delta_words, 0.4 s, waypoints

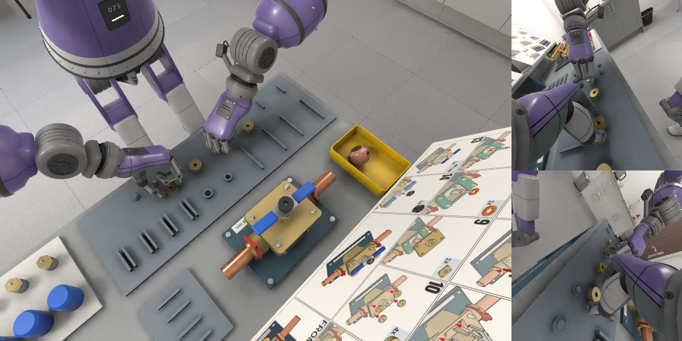R -196 589 281, 28 92 -29, 73 -1 68, 17, tips 15 24 124, 15 67 125, 6 44 74, -10 40 66. L -84 588 391, 0 100 0, 59 0 81, 16, tips 15 -26 125, 15 -69 125, 6 -44 74, -10 -40 66. Base. Camera 605, -2 88 48, 100 2 0

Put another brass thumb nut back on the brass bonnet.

R right 0 close 17t500504500i500494499m500500500r500500500 L right 0 close 16t500495499i500504499m500500500r500500500 B500500500
